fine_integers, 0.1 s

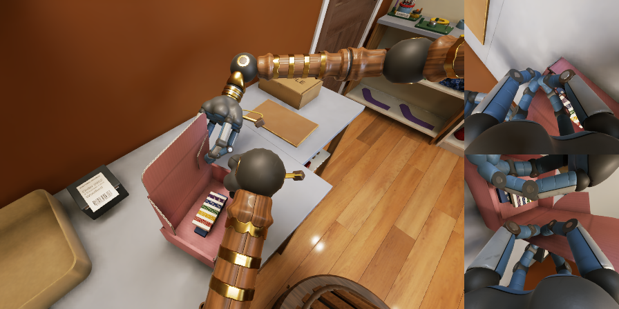R 699 7 156, -21 82 -53, 59 54 60, 12, tips 0 -16 177, 14 -4 171, -1 16 175, -14 3 175. L 588 -51 90, 36 -37 -86, -93 -6 -37, 0, tips 0 3 170, 14 -1 178, 4 -14 178, -14 -1 178. Base. Camera 379 229 623, 44 -46 -77, -73 -68 -1
69870,689,15574,-6224,-23093,-11539,1200,0,-1581,17682,1404,-448,17146,-108,1579,17515,-1392,340,17545,58804,-5113,9009,-21225,21540,-8418,0,0,271,17035,1380,-106,17823,381,-1351,17777,-1373,-80,17776,0,0,0

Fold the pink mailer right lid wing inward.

69840,240,15051,-6230,-23094,-11507,1438,0,-1838,17633,1540,-440,17079,-109,1677,17414,-1515,181,17470,58907,-5170,7706,-21327,21630,-8144,0,0,1027,17573,580,-9,17322,-25,-600,17431,-673,21,17375,-28,-2,1
